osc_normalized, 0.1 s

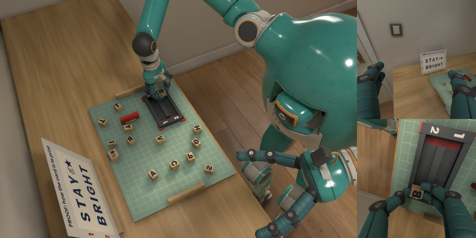R 309 -422 52, -17 2 -99, 98 4 -17, 21, tips 0 -20 146, 12 16 146, -12 19 147. L 519 135 382, 77 -54 -35, -58 -82 0, 126, tips 0 75 145, 12 -74 147, -12 -74 147. Base. Camera 759 251 904, -38 -49 -78, -75 66 -5

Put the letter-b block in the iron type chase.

[0.007, -0.003, -0.003, -0.003, -0.015, 0.000, 0.73, 0.000, 0.006, -0.004, 0.000, 0.000, 0.000, 0.000, 0.000, 0.000, 0.000, 0.000, 0.000, 0.000, 0.000, 0.000, -1.00, 0.000, 0.000, 0.000, 0.000, 0.000, 0.000, 0.000, 0.000, 0.000, 0.000, 0.000, 0.000]
